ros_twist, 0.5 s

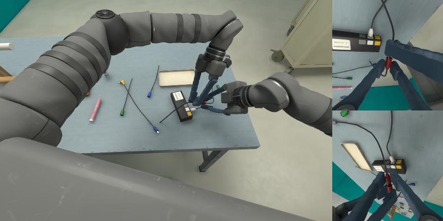R 458 -45 115, 27 57 -77, -85 -23 -47, 12. L 442 -2 136, -51 15 -84, -72 -61 33, 13. Camera 86 17 612, 51 13 -85, 25 -97 0

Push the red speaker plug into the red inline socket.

right_twist: {linear: {x: -0.008, y: 0.011, z: 0.007}, angular: {x: 0.00, y: 0.00, z: 0.00}}
right_gripper: {position: 0.000}
left_twist: {linear: {x: 0.000, y: 0.000, z: 0.000}, angular: {x: 0.00, y: 0.00, z: 0.00}}
left_gripper: {position: 0.000}
